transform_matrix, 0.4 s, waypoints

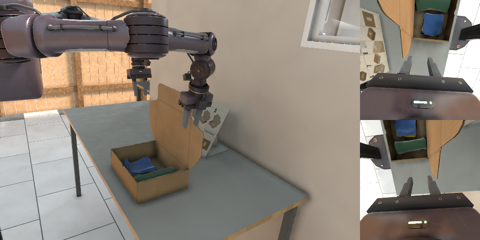R 584 -222 1133, -1 20 -98, 100 0 -1, 39. L 584 220 1135, 0 -21 -98, -100 0 0, 40. Base. Camera 76 -923 1461, 52 78 -34, 85 -53 6
right matrix: -0.003 1.000 -0.009 0.584 0.980 0.005 0.197 -0.222 0.197 -0.008 -0.980 1.133; gripper: 0.039
left matrix: 0.000 -1.000 0.001 0.584 -0.979 -0.001 -0.206 0.220 0.206 -0.001 -0.979 1.135; gripper: 0.040
base: 0.000 0.000 0.000

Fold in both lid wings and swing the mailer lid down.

right matrix: -0.004 1.000 -0.004 0.637 0.981 0.004 0.196 -0.220 0.196 -0.003 -0.981 1.115
left matrix: 0.000 -1.000 0.001 0.637 -0.980 0.000 -0.198 0.217 0.198 -0.001 -0.980 1.117; gripper: 0.037
